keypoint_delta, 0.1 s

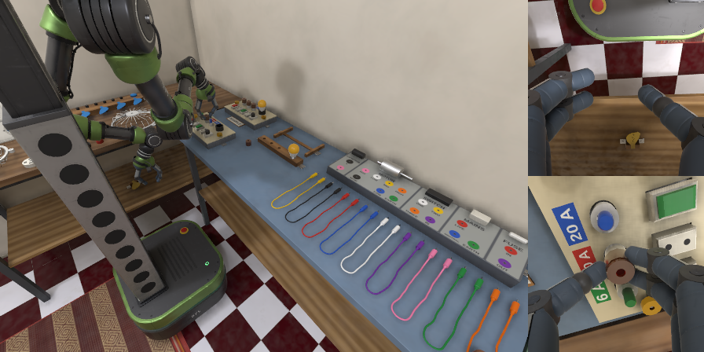R -281 548 1091, -9 99 -4, -87 -10 -49, 14, tips 0 -15 142, 12 16 146, -12 16 146. L -558 794 892, 0 100 0, -84 0 -54, 40, tips 0 29 145, 12 -28 147, -12 -28 146. Base. Camera 1413, 0 65 76, 100 0 0

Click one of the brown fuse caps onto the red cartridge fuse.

R499499499489498494513501507t500529484i500472487m500472487 L500500500496499497503499502t500500500i500500500m500500500 B500500500
